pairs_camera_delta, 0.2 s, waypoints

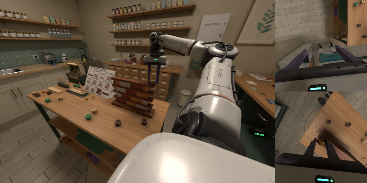R 102 -63 621, 0 88 48, -100 1 -3, 40. L -299 47 -12, 0 88 48, 45 -43 78, 128. Base. Head -63 29. Camera 527, 0 -88 -48

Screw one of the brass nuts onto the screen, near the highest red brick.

R: position x=+0 y=+0 z=+0 rotation rx=+0.0 ry=-0.7 rz=-0.4 | L: position x=+0 y=+0 z=+0
